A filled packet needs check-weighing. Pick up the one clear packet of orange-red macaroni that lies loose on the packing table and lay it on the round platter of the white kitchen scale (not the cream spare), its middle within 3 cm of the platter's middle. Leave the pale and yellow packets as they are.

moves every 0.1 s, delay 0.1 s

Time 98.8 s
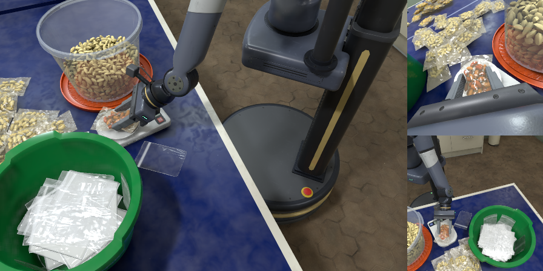C552 R438673397420560498498500600050e509561421

hold
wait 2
R501499501500500500530
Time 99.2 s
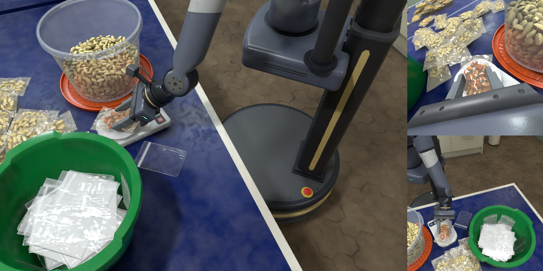C552 R438673397420560498498500600050e509561421

R502498501
R503497500
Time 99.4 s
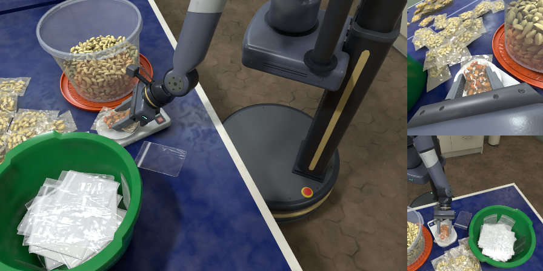C552 R438673397420560498498500600053e509560421

R504496500
R506495501
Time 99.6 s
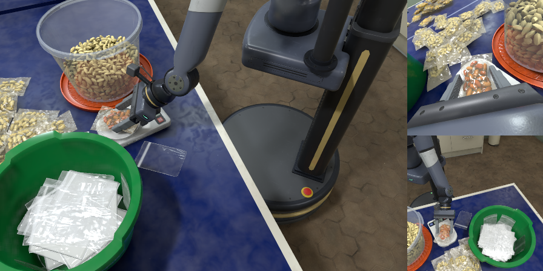C552 R439673397420560498498500600071e509560421

R508493501
R512488500
